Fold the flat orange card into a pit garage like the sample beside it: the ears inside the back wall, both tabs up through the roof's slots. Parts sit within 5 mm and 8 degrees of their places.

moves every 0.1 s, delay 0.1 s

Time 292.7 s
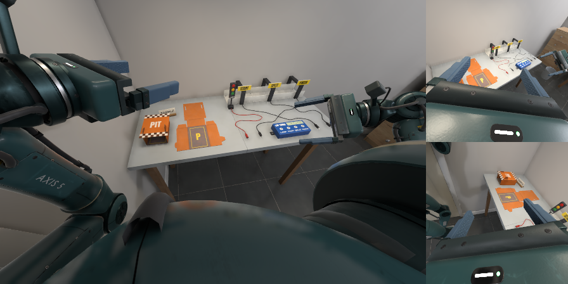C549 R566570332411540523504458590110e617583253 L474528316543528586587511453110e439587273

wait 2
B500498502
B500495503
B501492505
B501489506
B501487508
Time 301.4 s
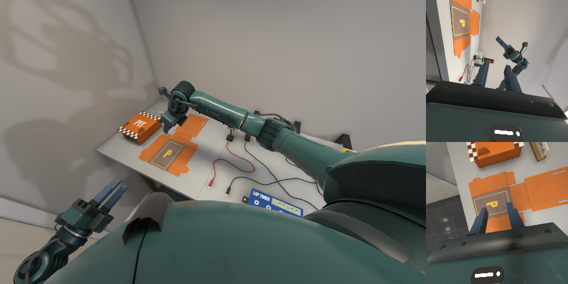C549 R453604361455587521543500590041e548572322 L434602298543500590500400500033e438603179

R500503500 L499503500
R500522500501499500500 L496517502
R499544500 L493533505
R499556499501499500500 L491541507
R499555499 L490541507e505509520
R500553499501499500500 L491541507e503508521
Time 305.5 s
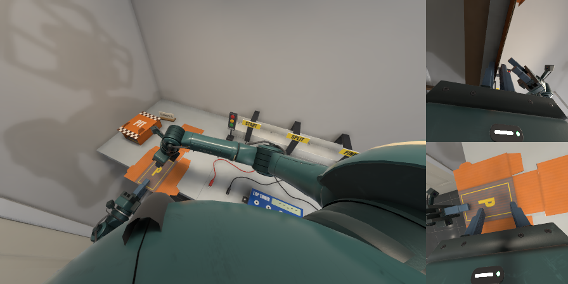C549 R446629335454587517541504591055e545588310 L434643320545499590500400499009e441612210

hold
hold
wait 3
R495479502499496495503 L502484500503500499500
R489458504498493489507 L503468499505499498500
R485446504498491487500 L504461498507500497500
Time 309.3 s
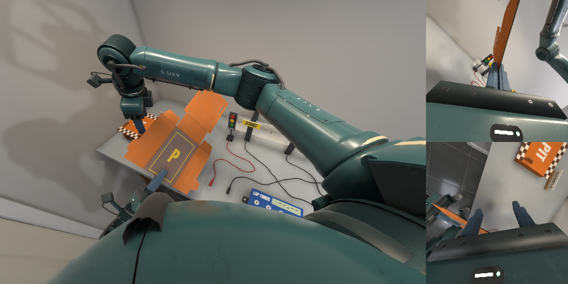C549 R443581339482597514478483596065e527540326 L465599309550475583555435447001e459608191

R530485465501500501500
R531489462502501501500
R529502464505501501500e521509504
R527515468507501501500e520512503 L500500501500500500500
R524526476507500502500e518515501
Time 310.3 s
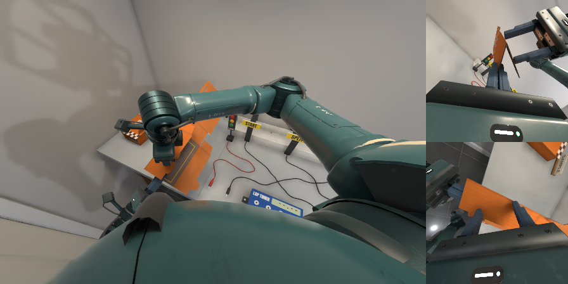C549 R465589316476593528481467592065e548548330 L465600309550475583556436447001e459608192

R515456508508500502500
R518454507508501502500
R516464516505501501500
R510480526
R499502530500501501500
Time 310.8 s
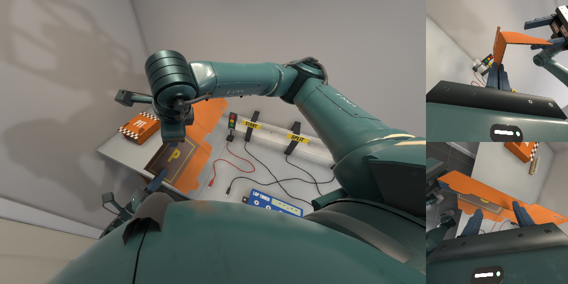C549 R474570322474588540484455588065e555538332 L465600309550475583555436447001e459608192

R490519529500503502500
R489527521498507503500
R493525512497511505500
R497519506496514507500
R499513502496516508500
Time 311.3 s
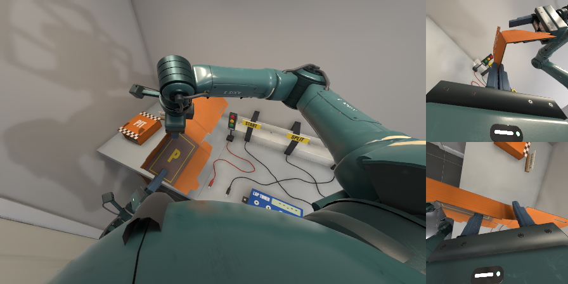C549 R471578334474588540495457590065e558543331 L465600309550475583555436447001e459608192

R501507499496517508500
R502505497495518508500
R503504496495518508500
R503505494495518508500
R502506491495518508500
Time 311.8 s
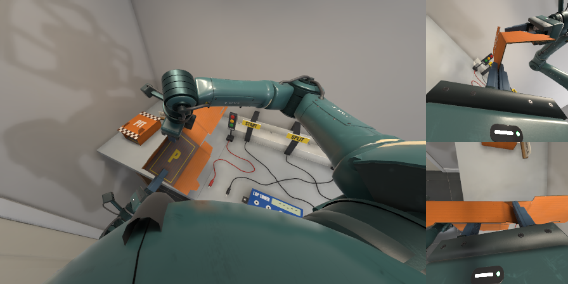C549 R472582334473587541529466590065e558549331 L465600309550475583555436447001e458608192

R501506488495517507500
R497506485496514506500
R494506483497512505500
R496505485498507503500
R503502488499503502500
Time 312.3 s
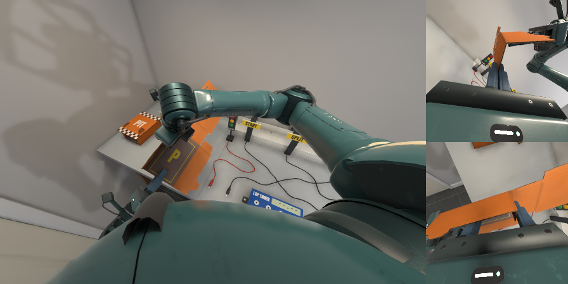C549 R471585327474587542556478580066e555554329 L465600309550474583555436447001e458608192

R515492492e513493502
R526485496e525481504 L500500501499500499500
R525490502497501502500e530487501 L496501503497501495500
R517501505494502505500e530500497 L491501506494502490500
R510510506492504508500 L487502508492504486500
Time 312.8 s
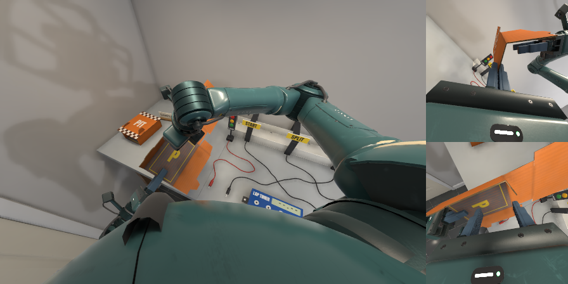C549 R480582324473587541560482578065e563551330 L464600309550474583553433447001e458608192

R507513505492505509500 L486502509491505484500
R506512503492506509500 L485501509491505484500
R506511501493506509500 L485501509491504484500
R506511499494507509500 L485502509490504484500
R507512497494508509500 L484501510490505483500
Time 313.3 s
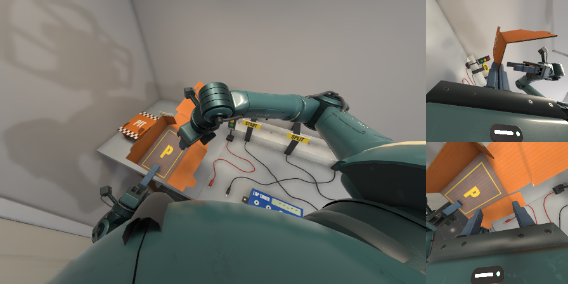C549 R484587326462587531568503573065e577557326 L457601314549474583528414457001e450610196

R507516494494509508500 L483502510491505483500
R507519492496509508500 L482502509491505484500
R508517489497509508500 L483502508492504485500
R509513488497508507500 L485502507493503487500
R507508491498506504500 L490501505495502491500
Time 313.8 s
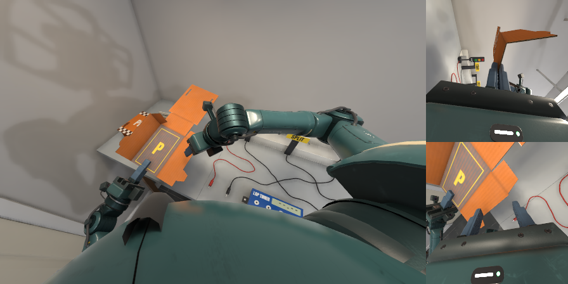C549 R488595322453584529577521561065e587564319 L448602319549474583497404472001e441611201

R503504496499503502500 L494500502497502495500
R501502498
hold
hold
hold
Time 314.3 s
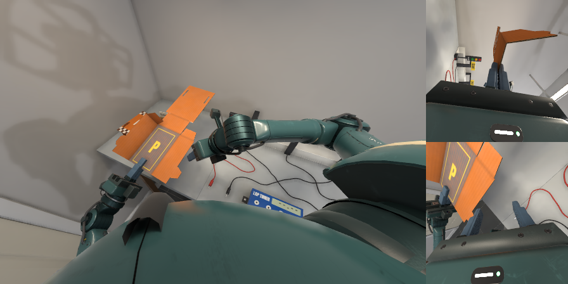C549 R490598320451582530579526556065e590566317 L445602320550474583487404477001e438611203

R493521503499499501500
R486540506498498501500
R481538506
R477520504
R477492498500500501500e476501510
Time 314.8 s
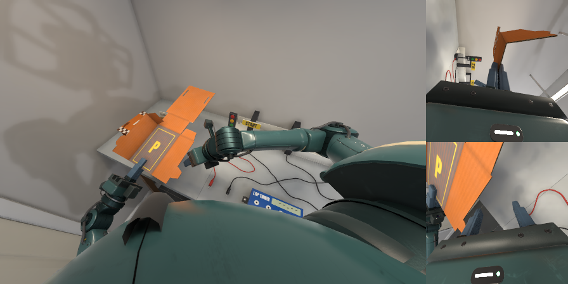C549 R483610321450582528578528557065e587572315 L445602320549474583487403477001e438611203

R478469492
R474461490500501499500 L502500500
R468465490501502497500
R462475496501503495500
R459486502501503494500
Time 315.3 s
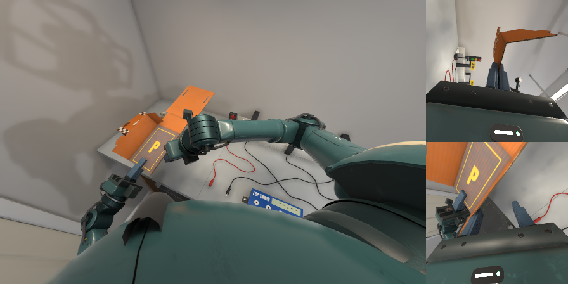C549 R469596318453583529579525555065e568570322 L445602320549473583487404477001e438611203

R462497509502503493500
R469504514502503494500
R483504514501503496500
R498497511501502497500
R515484507502503496500
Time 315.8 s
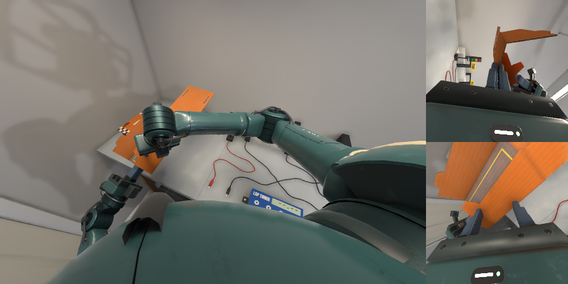C549 R454595323463587534584516552065e545567324 L445602320549474583487404477001e438611203

R526472504502504495500
R528462502502504494500e508469512
R527459503502503493500e509452515
R526470511501502495500e519458512
R524490519e526481505
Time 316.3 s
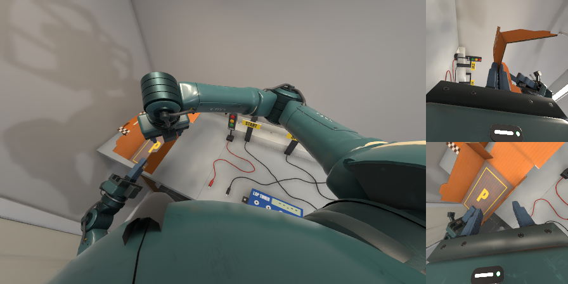C549 R467579326475588539588504547065e548553329 L445602320550474583487404477001e438611203

R517513521500499499500
R508529518501497498500
R499532514502493497500
R493525511503490496500
R492516507503486494500
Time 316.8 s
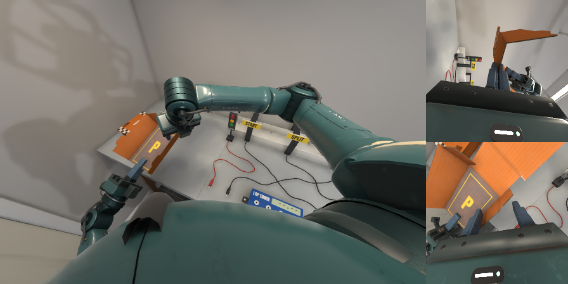C549 R472588335476589539585500553065e558552330 L445602320549474583487403477001e438611203

R493509504504484493500
R494503503504483493500
R494500501504483493500
R493499500504483493500
R491499498504483493500
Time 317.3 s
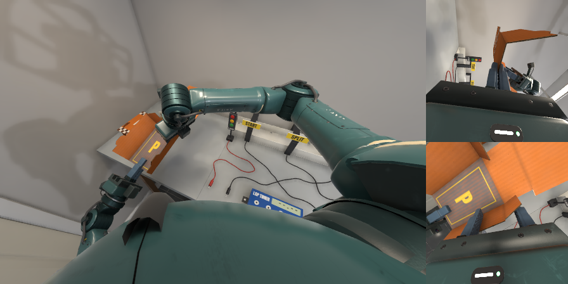C549 R468592337476589538565485575065e556551330 L444602320549474583487404477001e438611203

R490499497504483493500
R489499495504483493500
R488500491504484494500
R487501488503487495500
R488501488502491497500
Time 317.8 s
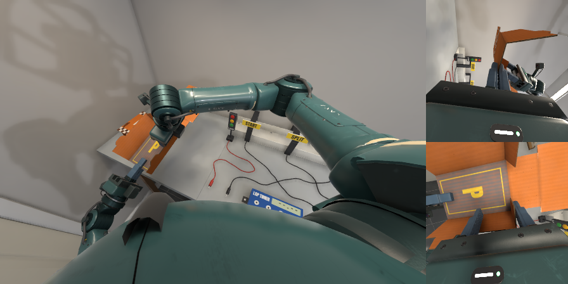C549 R463592334476589538538473589066e551547331 L445602320549473583487404477001e439611203

R490498490501495498500
R493490497
R495480506500500501500
R500472511498501503500
R506469512497502505494
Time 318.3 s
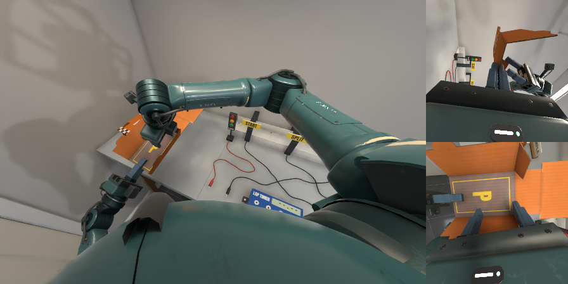C549 R459586333475589537531471590065e546544331 L445602320550474583487404477001e438611203

R509475510494504509500
R509482507492506512490
R509488506491507513500
R508490505492506512500
R506494503495504508500
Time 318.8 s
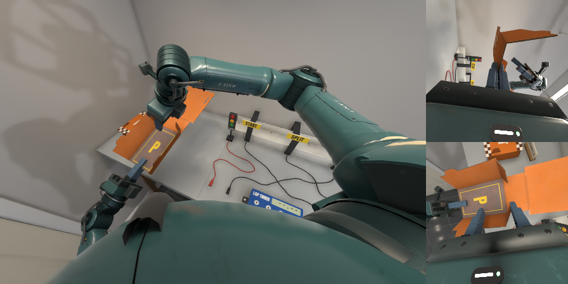C549 R463575337461588529543490590055e556543331 L445602320550474583487404477001e438611203

R503496502497502504500
hold
hold
hold
R519504509501503508510
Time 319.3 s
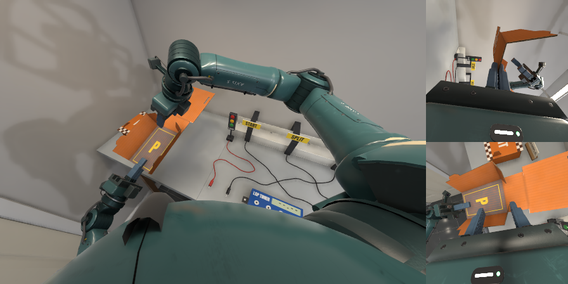C549 R464573338457587526546496589055e561545331 L445602320550474583487404477001e438611203

R538507518501505515521
R548508523501506519500
R544509522501506519510e568513471
R541515523502506518500
R536521524502506518500
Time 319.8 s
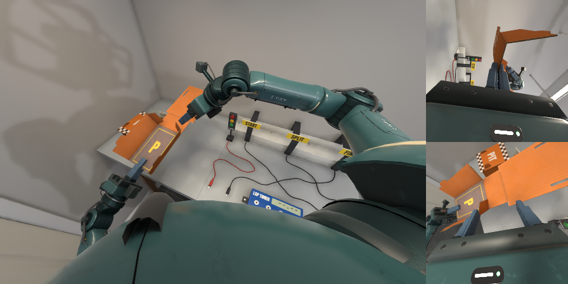C549 R483577348437571532553510584080e589552322 L445602320550474583487404477001e438611203

R530528526502506518500
R520529526502505517500
R497523526502503511500
R476514525501501504491
R468505519503499499500
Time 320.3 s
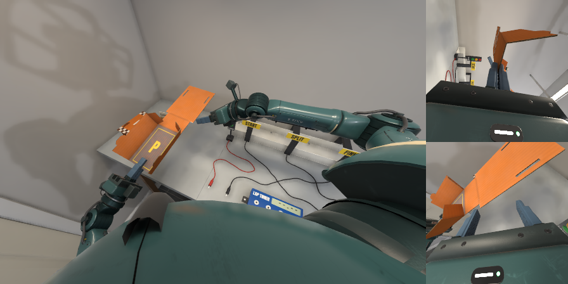C549 R491590361424551539556522580080e604559310 L445602320550474583487403477001e438611203

R472499512506497497472
R482493501510495494500
R489488494513493492480e492494507
R492488491515493491500e495492506
R493489490516494491494
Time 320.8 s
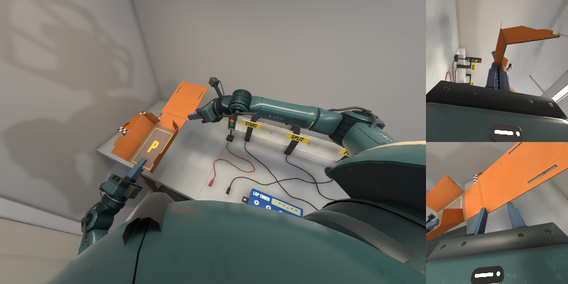C549 R481588364425552541550503587042e594562316 L444602320548474584487403477001e439611203

R493490489516494490500
R493491489515494490500
R493492490515493490500
R493493490515493490500
R494494491515493490500
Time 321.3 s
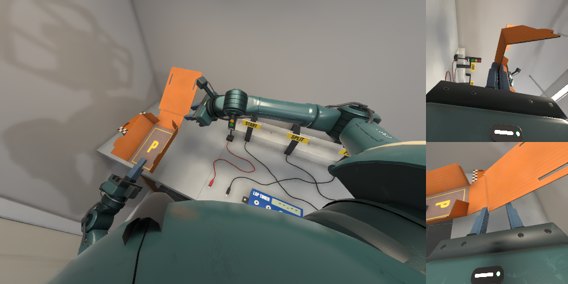C549 R478583359429552548537469588038e592560319 L444602320548473584487404477001e439611203

R494494492515492489497
R495494493515492489500
R495496493513493490500
R497497496508495494500
R499499498
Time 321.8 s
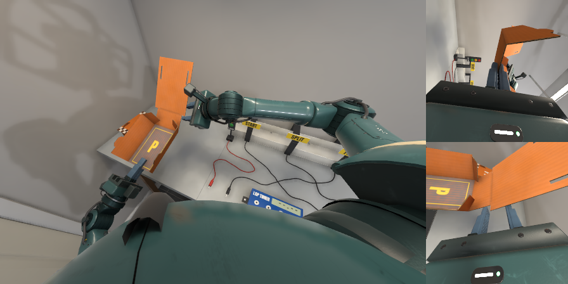C549 R476580355432551553520444580036e589557321 L444602320549473583487404477001e439611203

hold
R500500500500500500485
hold
hold
hold
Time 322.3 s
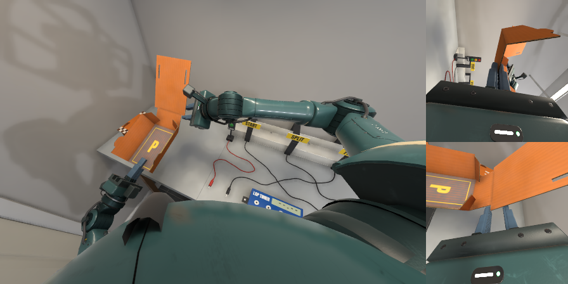C549 R475580354432551553517441579022e588557321 L445602320549473583487404477001e439611203

R500500501499501501506
R502503503494503504500
R504507506488506508513
R505510507485507509500e506503496
R507509506485507509505e508500496
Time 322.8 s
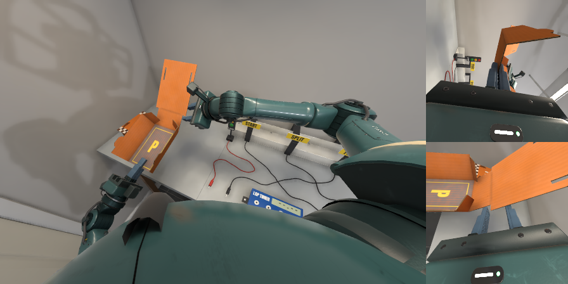C549 R476582356431552550526453584035e589558320 L445602320549473583487404477001e439611203

R515508502485506509500e516500491
R524507498486504509490e525497486
R535509497487501506500
R540512499487497504465
R529519513489495502500
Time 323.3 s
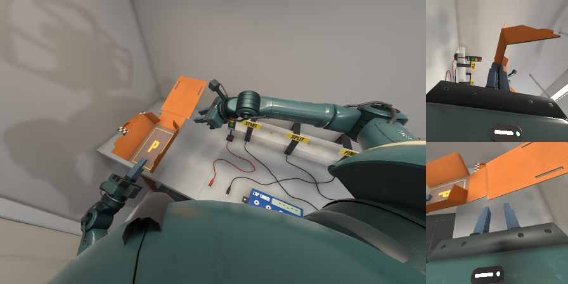C549 R489587357427555541536481591026e600556314 L445602320550474583487404477001e438611203

R509523530492494500500
R483516536
R467501532
R470479516500500500500
R482461499e488486511
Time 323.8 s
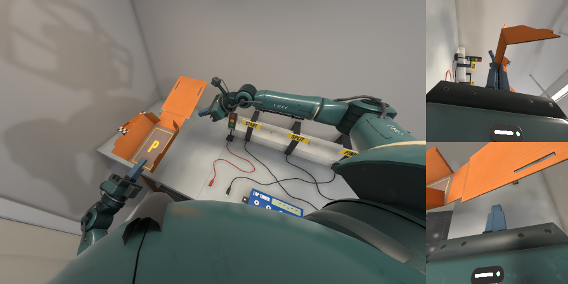C550 R487593370425558531531490595000e595555318 L445602320549474583487403477001e438611203

R487454484e498481506
R484456474
R479462467
R476468462
R474476458
